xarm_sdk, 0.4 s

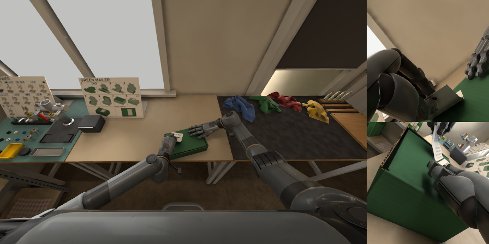R 555 -134 840, 0 25 -97, -6 97 25, 29, tips 58 103 74, 33 143 96, 6 153 101, -22 145 97. L 472 52 927, 63 -11 -77, -75 15 -64, 0, tips 17 -40 122, 24 -52 124, 6 -53 124, -13 -49 121. Base. Head 0 52. Camera 124 0 1548, 62 0 -79, 0 -100 0
right.set_servo_cartesian([554.8, -134.1, 840.0, 165.3, 0.9, -176.7])
right.set_gripper_position(253)
right.move_thumb(58.4, 102.8, 73.6)
right.move_index(33.3, 142.6, 96.0)
right.move_middle(5.6, 153.1, 101.3)
right.move_ring(-21.9, 144.6, 97.0)
left.set_servo_cartesian([472.2, 52.5, 926.6, -140.0, 0.6, -101.0])
left.set_gripper_position(0)
left.move_thumb(16.9, -39.9, 122.0)
left.move_index(24.0, -52.1, 123.7)
left.move_middle(5.6, -52.8, 123.7)
left.move_ring(-12.7, -48.6, 121.3)
base.move(0.0, 0.0, 0.0)
head.move(0.0, 52.0)

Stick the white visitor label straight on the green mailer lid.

right.set_servo_cartesian([554.8, -135.3, 836.1, 166.5, 0.6, -176.7])
right.set_gripper_position(224)
right.move_thumb(58.5, 102.7, 73.7)
right.move_index(33.3, 142.4, 95.7)
right.move_middle(5.6, 146.4, 108.5)
right.move_ring(-21.9, 143.8, 97.2)
left.set_servo_cartesian([475.3, 52.4, 929.5, -140.0, 0.6, -101.0])
left.move_thumb(18.3, -49.1, 118.5)
left.move_index(23.1, -44.7, 120.1)
left.move_middle(5.6, -49.2, 122.0)
left.move_ring(-12.9, -49.4, 121.3)
base.move(0.1, 0.1, 0.0)
head.move(-0.1, 52.0)
